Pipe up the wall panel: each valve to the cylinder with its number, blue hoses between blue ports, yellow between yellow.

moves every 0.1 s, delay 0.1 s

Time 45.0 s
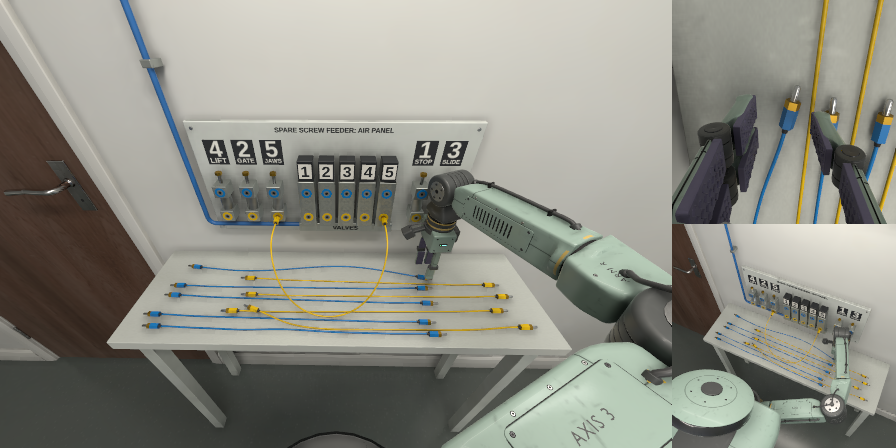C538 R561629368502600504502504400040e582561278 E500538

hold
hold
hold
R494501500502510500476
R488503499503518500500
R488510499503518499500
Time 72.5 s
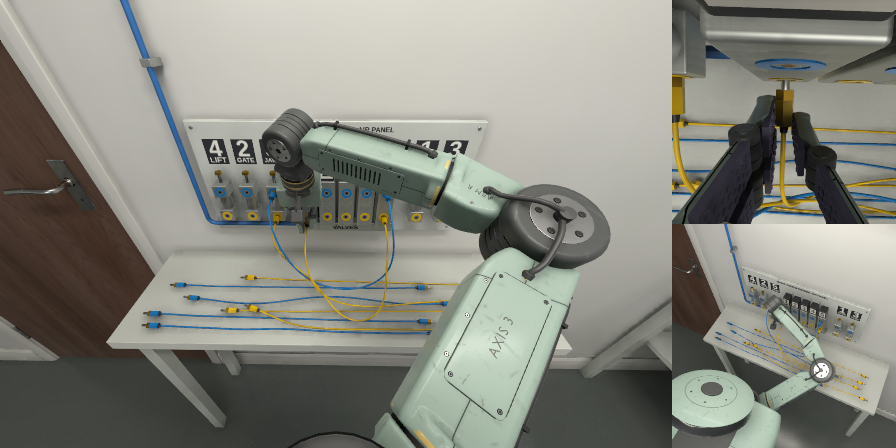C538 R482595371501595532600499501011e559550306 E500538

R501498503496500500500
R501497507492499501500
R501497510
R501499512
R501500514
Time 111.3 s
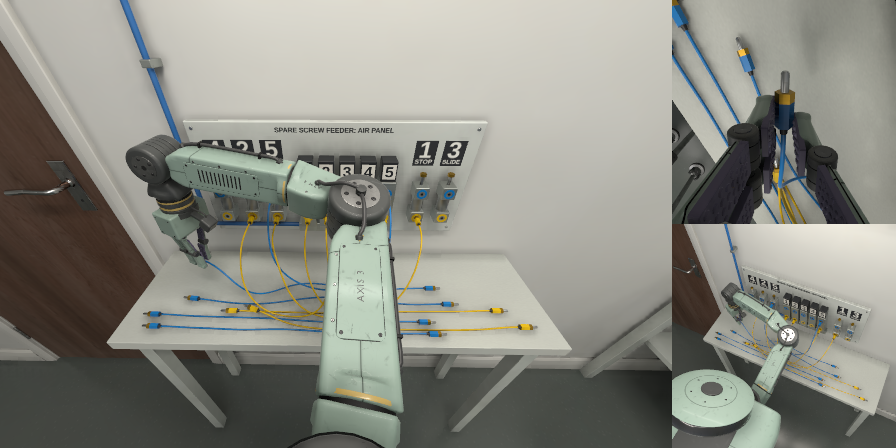C538 R422606356497600502546500589012e508560333 E500538

R548455491499531500500e540472482
R549456492499531500500e539472479
R551457493499531499500e538474476
R553459497499530499500e537476474
R555465501499529499500e536480473
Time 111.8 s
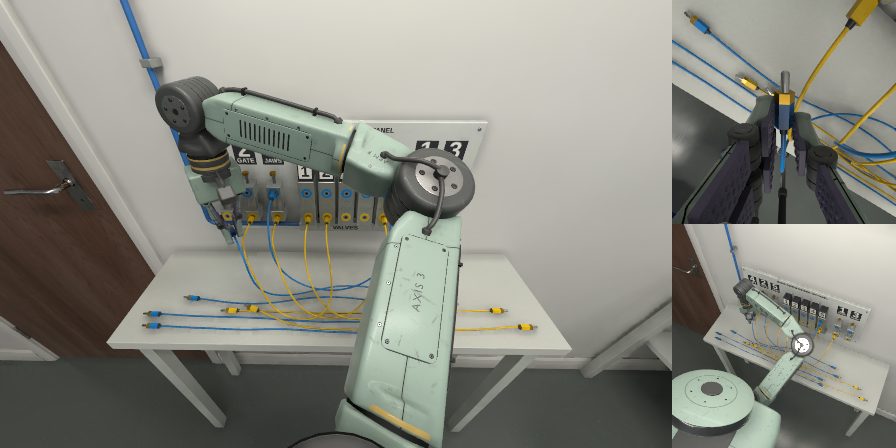C538 R448584352498600503585500552012e530546323 E500538

R558472509499528500500e535486473
R559481517500525500500e532492476
R554491525500522499500e525498482
R544499529500517499500e515501490
R528506528500512499500e505503498
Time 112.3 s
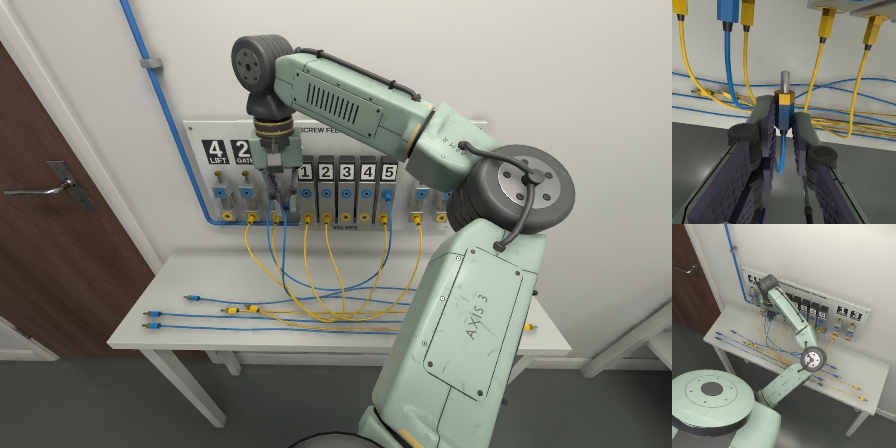C538 R476573360499600503600500510012e547540310 E500538

R516508524500507500500
R506506514
hold
hold
hold
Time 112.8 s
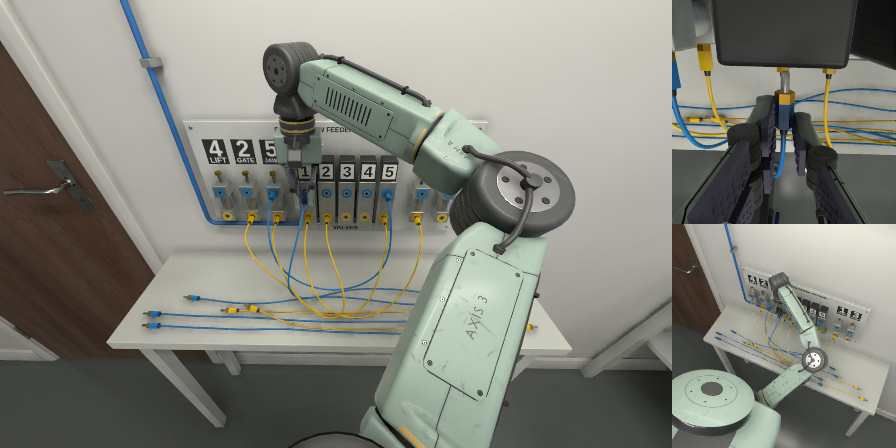C538 R482576368500600503600500501012e548542310 E500538

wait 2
R499501504
R499503507
R499505509500499499500
R500504508
R500502510
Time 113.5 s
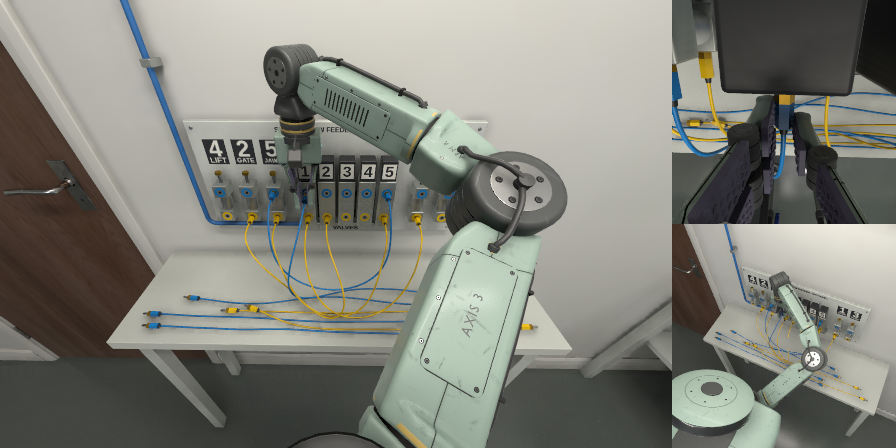C538 R482577370500600502600500502012e547543312 E500538

R501501512501500500500
R501501516503500500500
R501501518504499500500
R501501518
R501501517
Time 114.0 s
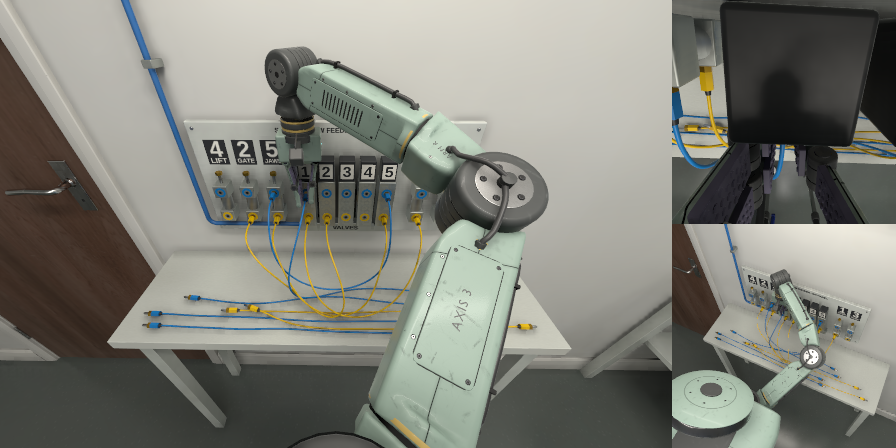C538 R482577374501600502600499504012e545544315 E500538

hold
R501501512
R500501504502502501500e502496497
R500500498501502501500
R500500496
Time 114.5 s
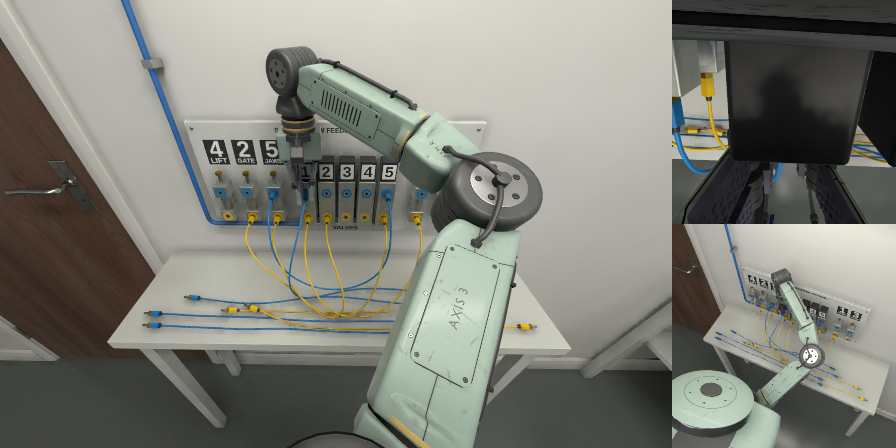C538 R482577375500600502600500503012e544544315 E500538

R500500496500501500500
hold
hold
R500500497499500500511
hold
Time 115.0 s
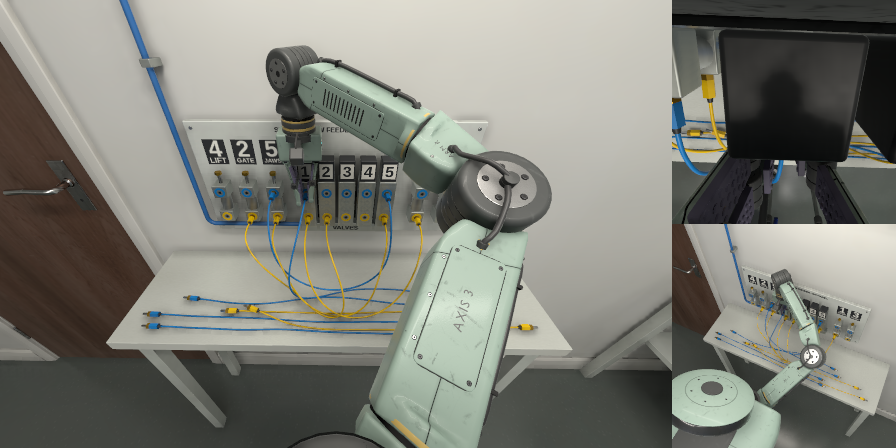C538 R482577374500600503600500502012e545543313 E500538

hold
hold
R502493496
R506481487500501500500
R517477478500504500500
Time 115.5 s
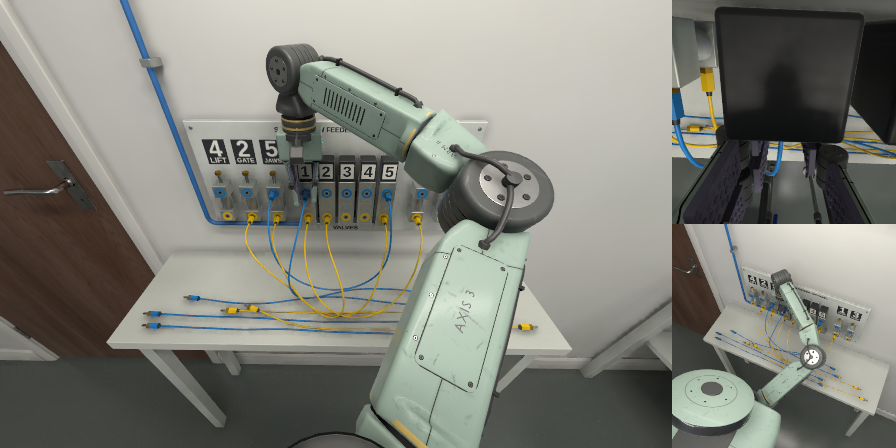C538 R483575373500600502600500502023e545543313 E500538

R533482470500510500500e529489470
R546494467500517501500e540494460
R553506468500521501500e544502456
R556516469499525502500e544508453
R556521471499527502500e540509450
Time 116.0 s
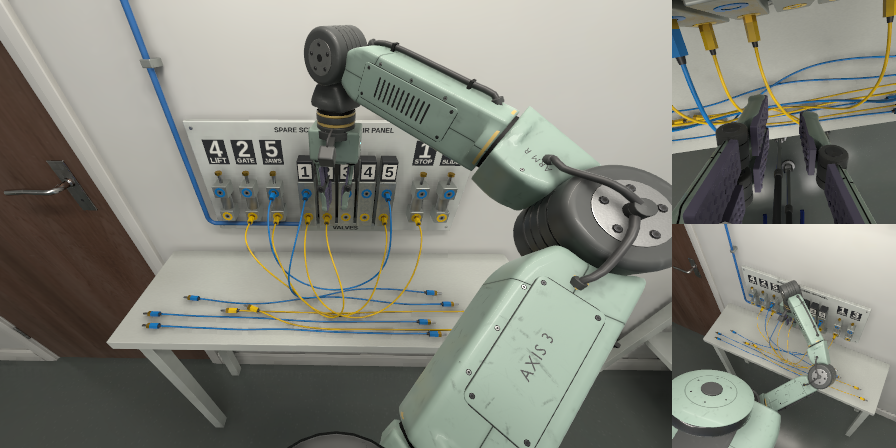C538 R502571358499600504597502477023e561540297 E500538

R555524471500529502484
R553525472500530501500
R552529475500531501500
R550534479501531502500e522515450
R549540483501531501500e518515453
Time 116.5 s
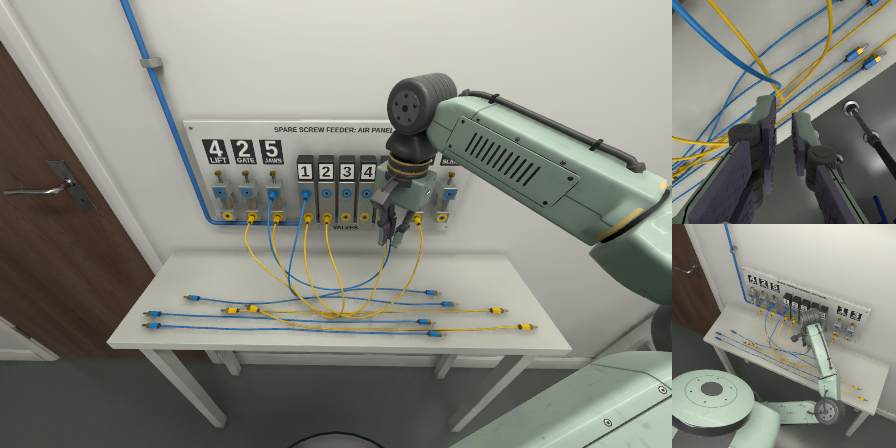C538 R530585344498600506572505431007e579546271 E500538

R547542487501530501500e514517459
R546545490501530501500e511518465
R544546493502528500500e508517470
R543549495502526500500e507519475
R540550498502524500500e506521482
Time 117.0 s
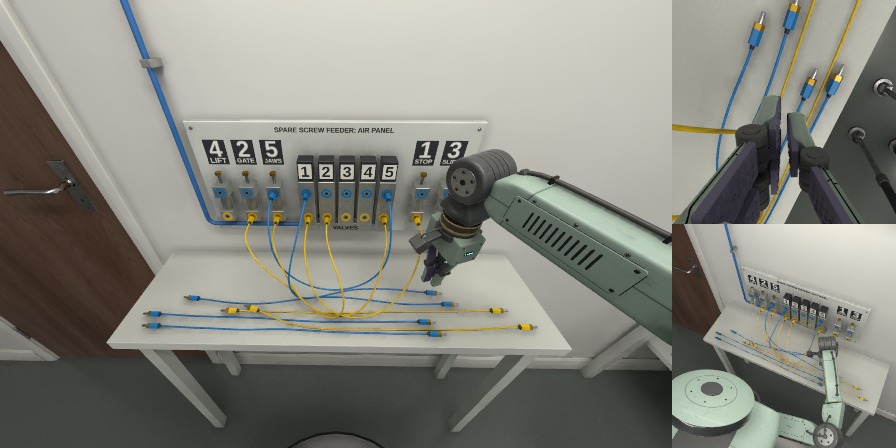C538 R554608338500600509527509404004e586555250 E500538

R531550505501520500500e505520495
R516549516501515499500
R497537528501509499500
R479517537
R471504538500501499530
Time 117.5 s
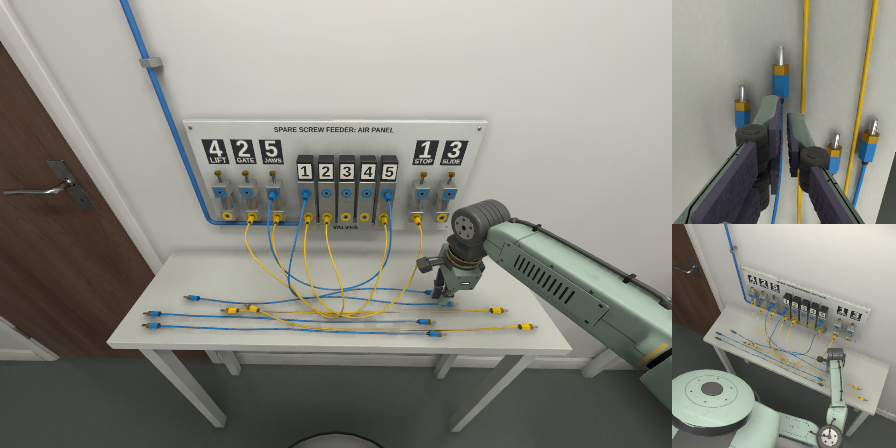C538 R563630345502599510499510401004e589566250 E500538

R474499531e493496538
R483499520e495496522
R492499510
hold
hold
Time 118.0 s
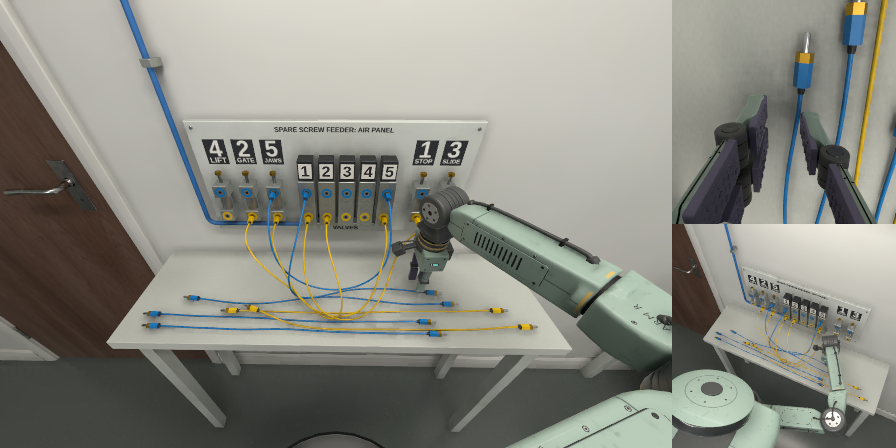C538 R554631357503599510499510401029e586565267 E500538

hold
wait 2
R507501496500503501487
R514502492500506501500
R516507491500506500500
R511511494500504500500
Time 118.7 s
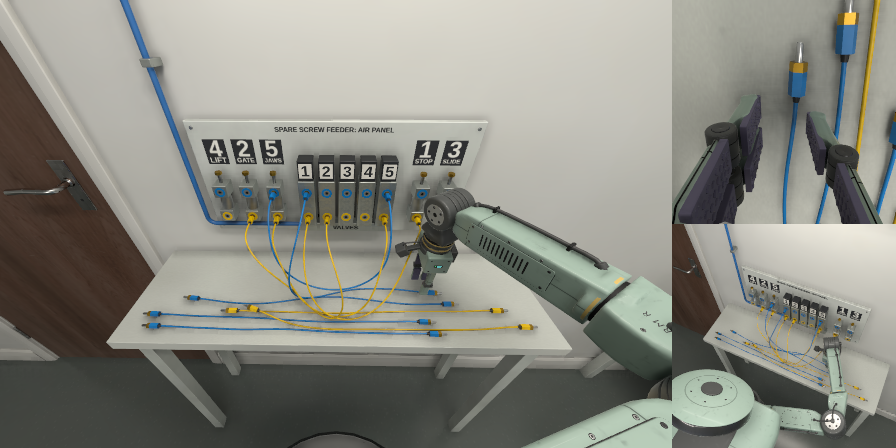C538 R556631355503599510495511401031e587566264 E500538

R505513498
R502511500500501500500
R500508501
R500505500
hold
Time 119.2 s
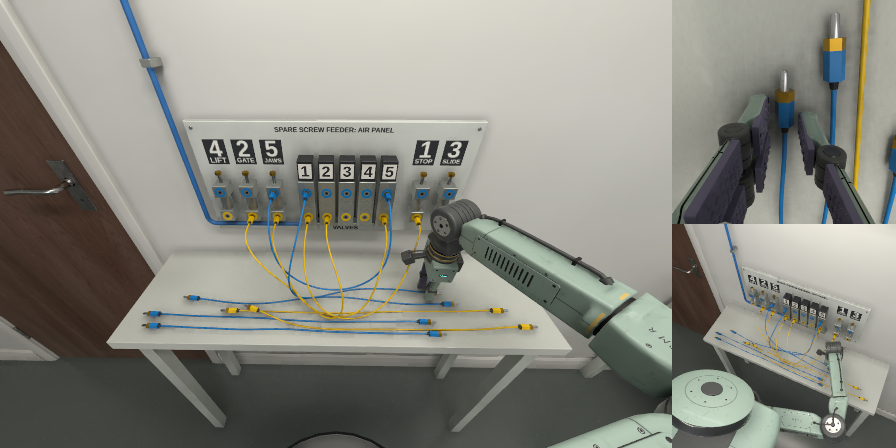C538 R559636354503599510491511401021e588569262 E500538

R500503500500500500479
hold
hold
hold
hold
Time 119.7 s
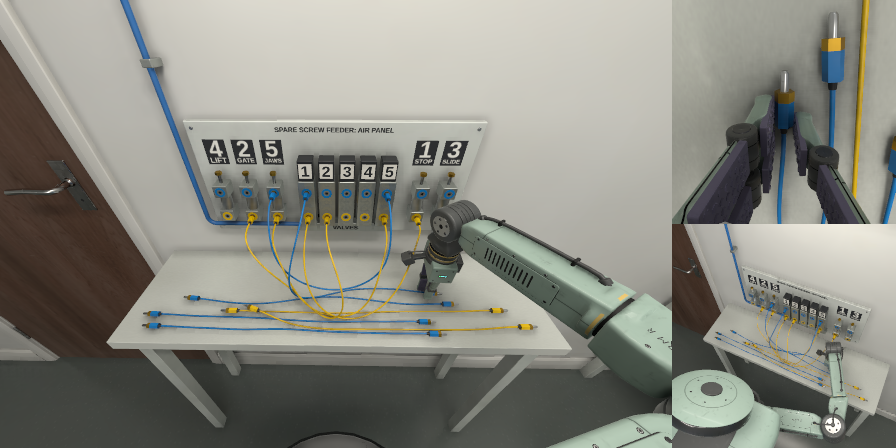C538 R559636354503599510491510401013e588569262 E500538

hold
hold
hold
hold
hold
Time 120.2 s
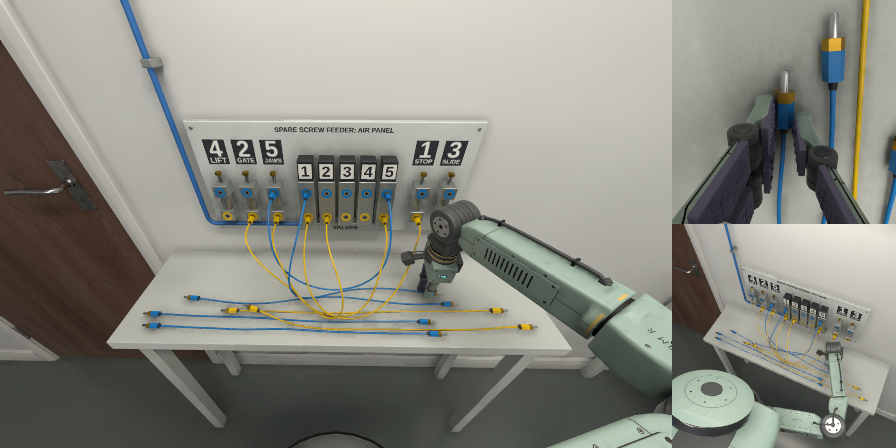C538 R559636354503599510491511401012e588569262 E500538

R503491496e500493494
R508481488e500487486
R520480473e502488468
R529483462500498500500
R523470465499490500500
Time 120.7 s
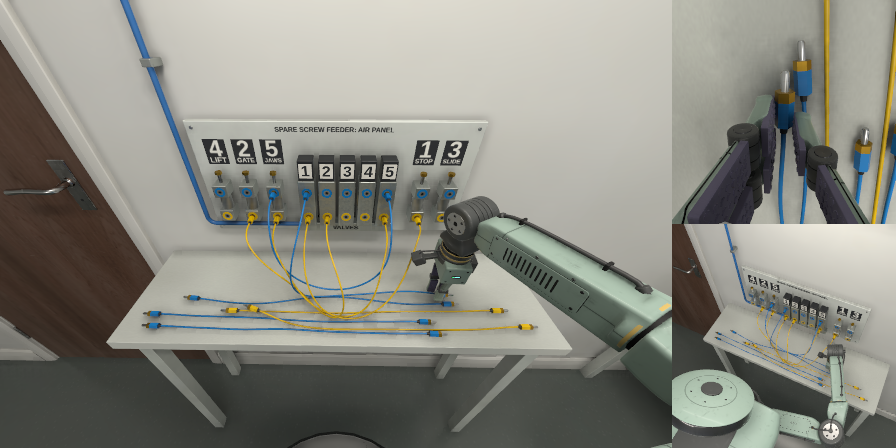C538 R565630346503599511491511401012e588565256 E500538

R509452476498480500500
R497445489497471499500e495478494
R491448498497467499500
R488453505497465500500
R487457508497465500500
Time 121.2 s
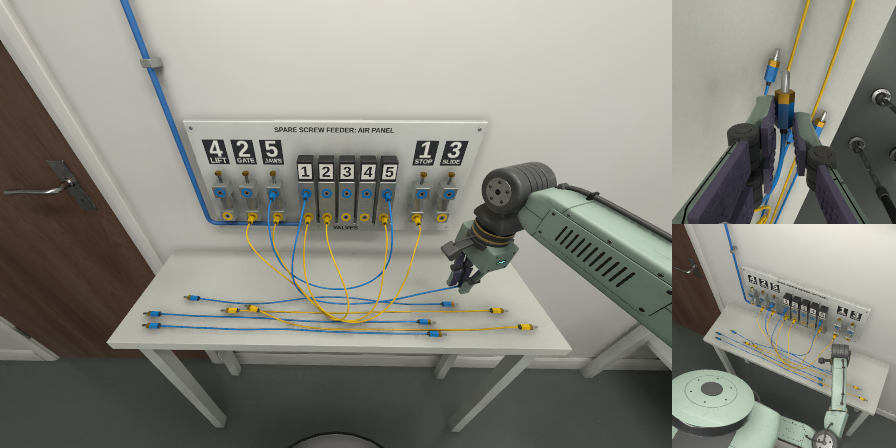C538 R567607338500600509533508406012e587558244 E500538

R486459511498465499500e495487524
R485462513498465498500e494486526
R484463516498465498500e493488530
R484466520498466498500e491489533
R483467526499466498500e488488538
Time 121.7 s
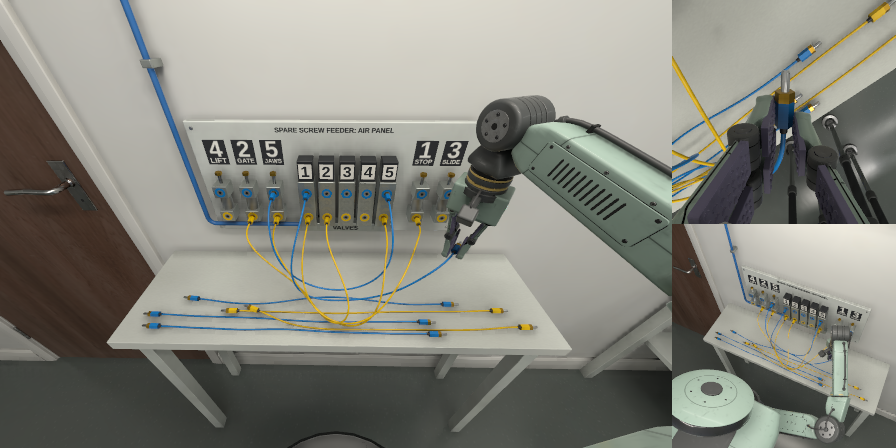C538 R560587344498600504582504442012e585553257 E500538

R483470531500466498500e486490542
R484475536500468498500e484492544
R486482539500471498500e481493544
R490493536500480499500e483497536
R495501528500488499500
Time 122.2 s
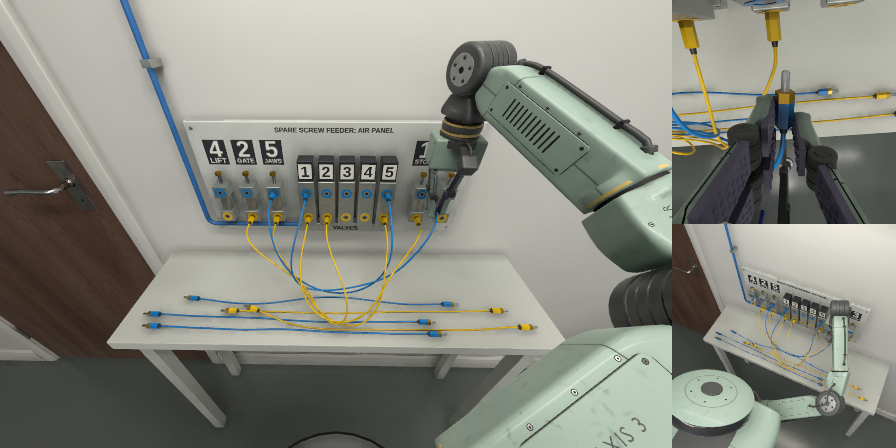C538 R552574361499600502600501494012e577548278 E500538

R498503517501494499500
hold
hold
hold
hold
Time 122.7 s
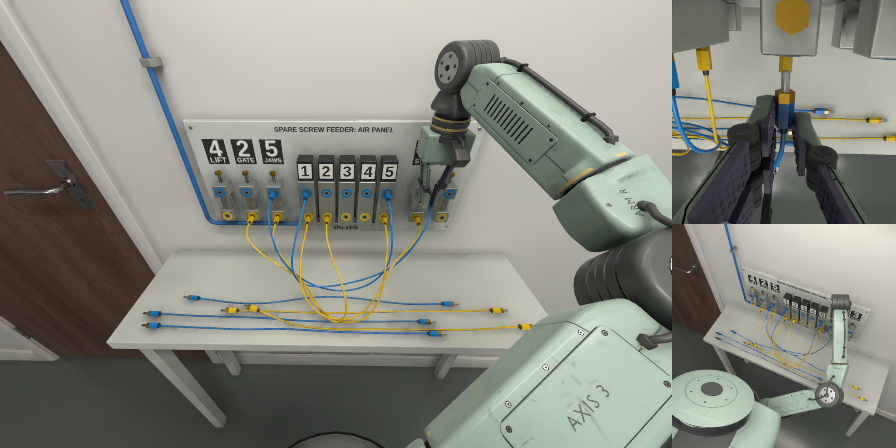C538 R551575367500600503600500502012e574548285 E500538

hold
R501502503
R502504506
R501505508
R500504508
R500502509501500500500
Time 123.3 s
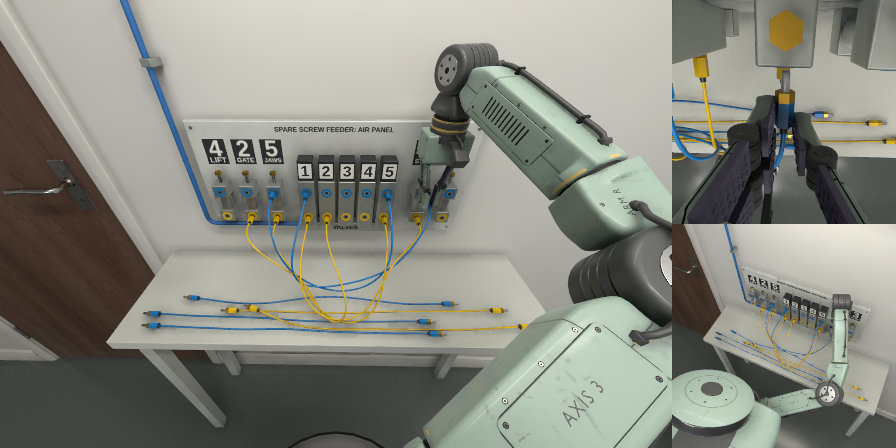C538 R551576369500600502600500501012e573549287 E500538

R501501511502499500500
R501501515
R501501517503499500500
R501501517
R501501514
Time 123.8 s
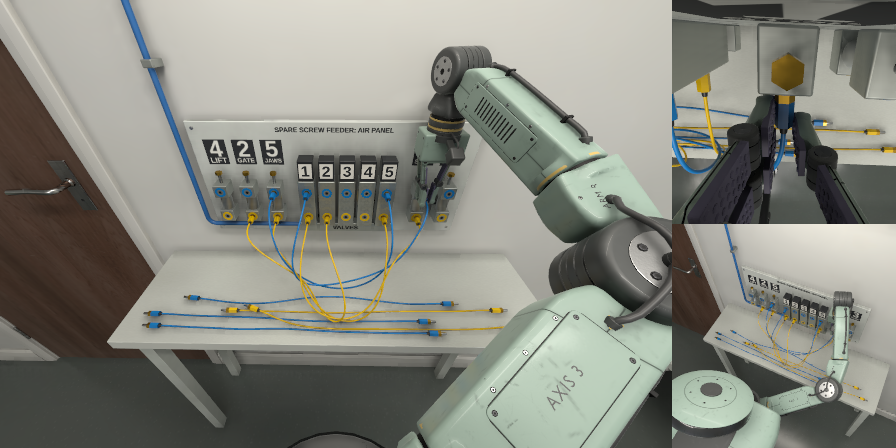C538 R551577374500600502600500503012e571550291 E500538

hold
R501501512504501499500
R501500504503502499500e502496495
R501500497502502499500e504496491
R501500496501502500500e504498492
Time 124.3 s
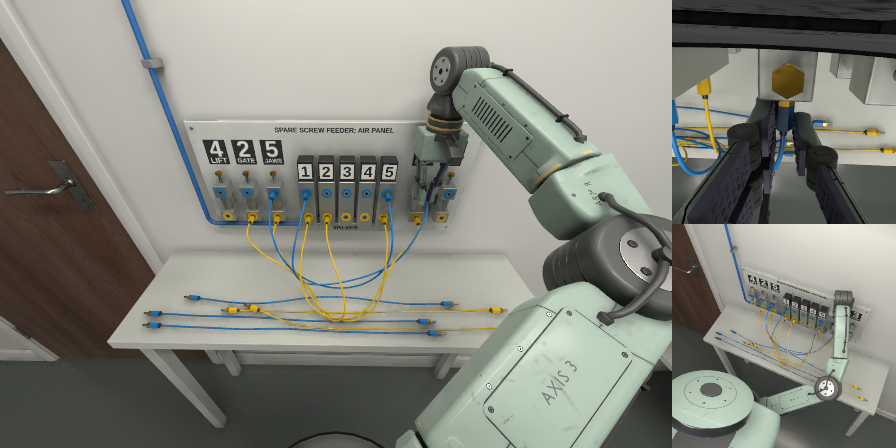C538 R551577374500600502600500503012e571550292 E500538

hold
hold
hold
R501499497499500500511
hold
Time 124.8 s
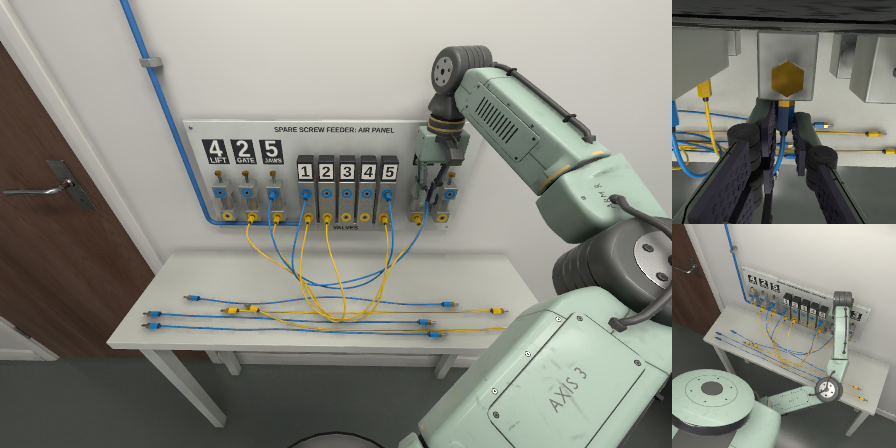C538 R551577373500600503600500502012e572549289 E500538

hold
hold
hold
hold
R500494495500501500500
R501482487500504500500
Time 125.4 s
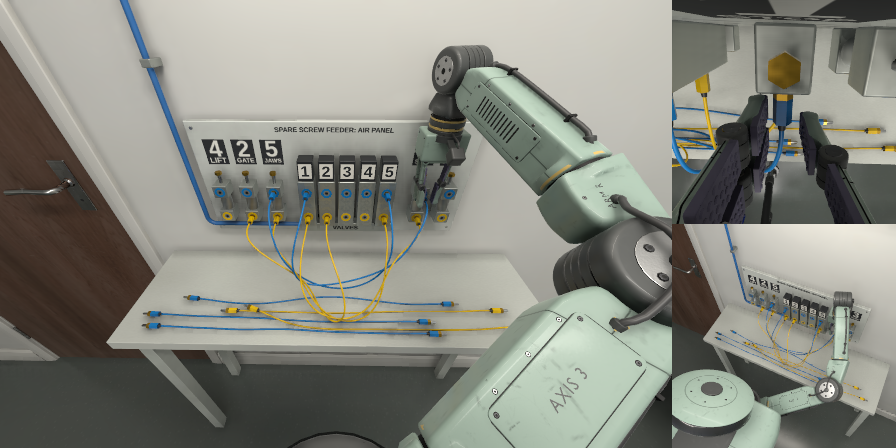C538 R551577373500600502600500502023e572549290 E500538

R508478475500509500500
R519483462501516500500e514490463
R531499456500523500500e520497453
R541513457500529500500e521504449
R544525464500531500517e519510454
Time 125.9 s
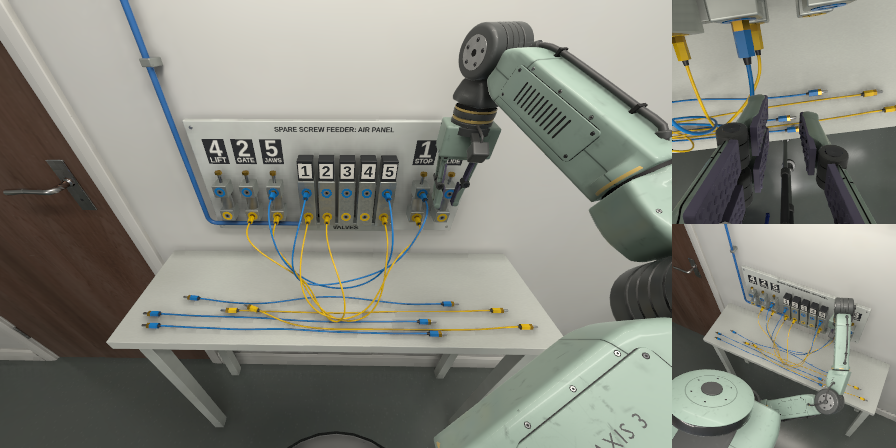C538 R559570358501600503598500480023e577545276 E500538

R545531470500532500500e516513458
R543533474500533500500e512513463
R541535476500533499500e509512467
R540539478500533499500
R540541480501533499500
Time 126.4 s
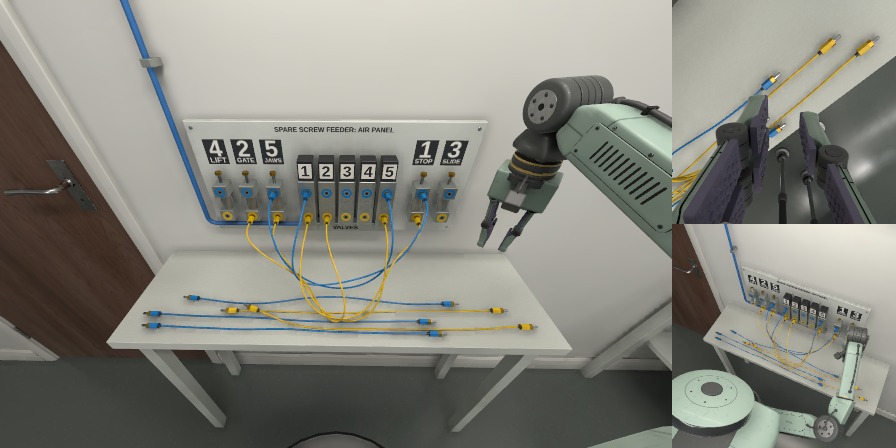C538 R581585343503600503571500430023e584551255 E500538

R540544481501533499500
R539546481500532499500e505516480
R536547483500529499500e504515484
R534548485500526499500
R526542489500519499500
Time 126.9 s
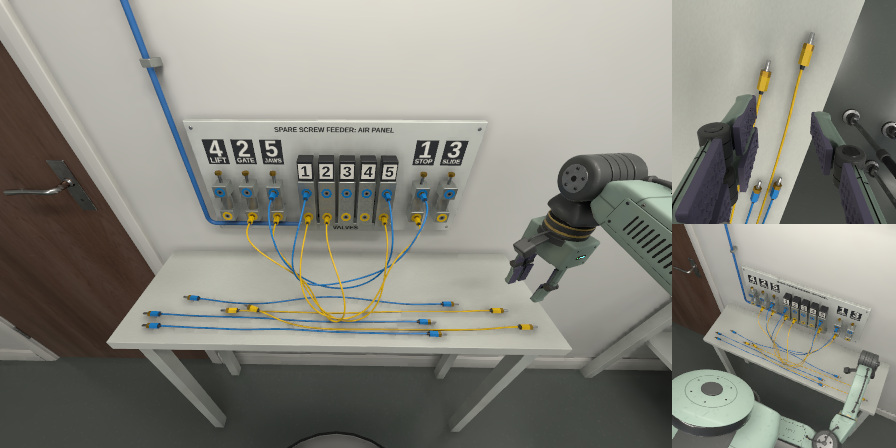C538 R601608333506600501521500402040e588560243 E500538

R517536493500513499500
R509525497500507499500
hold
R501502500
hold
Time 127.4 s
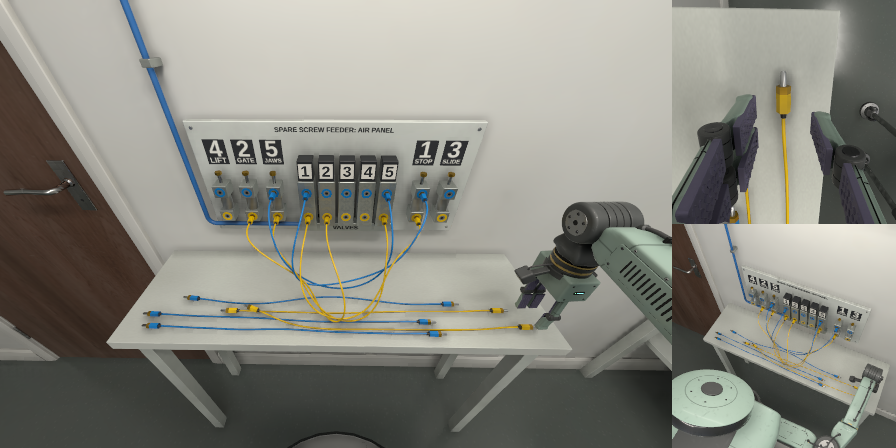C538 R609624330506600500500500400040e589568241 E500538

hold
R496509500500500500481e500501498
R493518500e501506498
R494524500e501509497
R497522500
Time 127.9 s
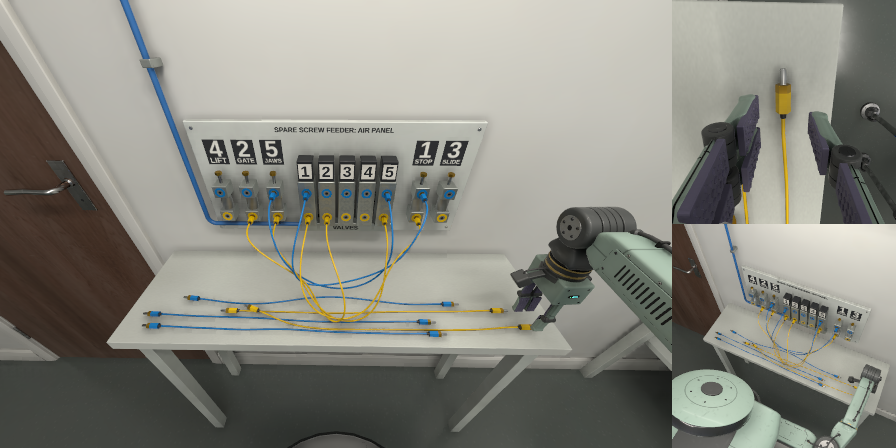C538 R608628330507600500500500400033e589570240 E500538

R499519500
R500513500
R500509500
R500505500
R500503500
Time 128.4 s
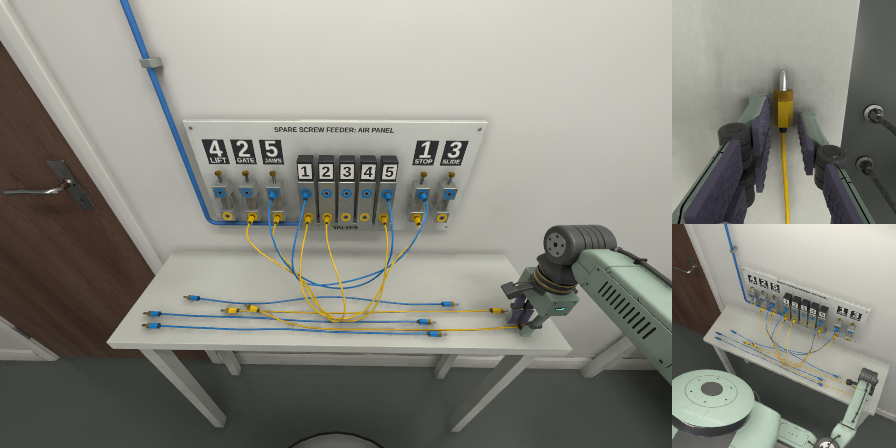C538 R607636330507600500500500400021e590574240 E500538

R500503500500500500479
hold
hold
hold
hold
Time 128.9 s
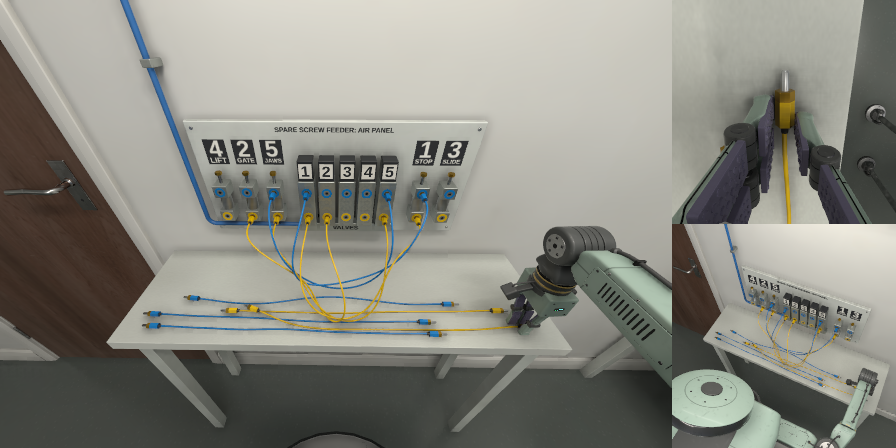C538 R607636330507600500500500400014e590574240 E500538

hold
hold
hold
hold
hold
